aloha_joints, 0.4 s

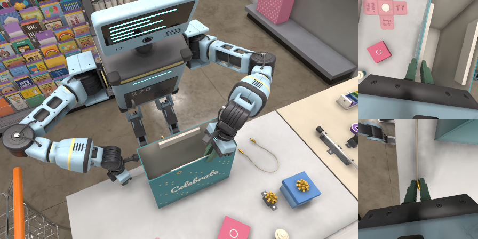R joints 122 58 -118 126 -102 70 -38, 392 -264 37, 0 0 -100, 95 30 0, 10. L joints 126 28 -86 85 -70 79 -33, 555 58 266, 0 -39 -92, -100 1 0, 13. Torso joints 403. Base. Camera 918 -173 1043, -57 21 -79, 41 91 -5
[2.205, 0.482, -1.503, 1.475, -1.224, 1.386, -0.574, 0.12, 2.130, 1.016, -2.054, 2.198, -1.782, 1.214, -0.670, 0.09, 0.403, 0.000, 0.000, 0.000]

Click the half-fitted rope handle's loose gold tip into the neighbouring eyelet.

[2.216, 0.482, -1.499, 1.476, -1.223, 1.391, -0.568, 0.00, 2.373, 1.050, -1.948, 2.338, -1.516, 1.392, -0.873, 0.00, 0.399, 0.000, 0.000, 0.000]
